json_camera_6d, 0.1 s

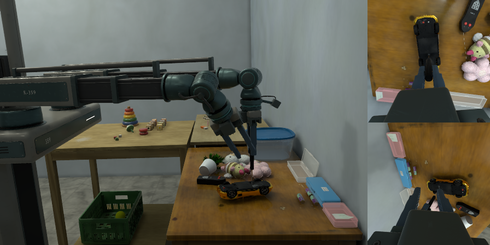R 176 82 926, 52 73 45, -86 42 31, 34. L 226 93 1058, 6 98 20, -13 -19 97, 14. Camera 1227, -6 -98 -20
{"right": {"position": [0.176, 0.082, 0.926], "rotation": [-0.039, 0.544, -0.838, -0.855, 0.416, 0.309], "gripper": 0.034}, "left": {"position": [0.226, 0.093, 1.058], "rotation": [-0.989, 0.088, -0.115, -0.130, -0.188, 0.974], "gripper": 0.014}}

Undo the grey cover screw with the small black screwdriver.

{"right": {"position": [0.176, 0.084, 0.926], "rotation": [-0.039, 0.543, -0.839, -0.855, 0.416, 0.309], "gripper": 0.034}, "left": {"position": [0.226, 0.095, 1.059], "rotation": [-0.989, 0.088, -0.117, -0.132, -0.188, 0.973], "gripper": 0.000}}
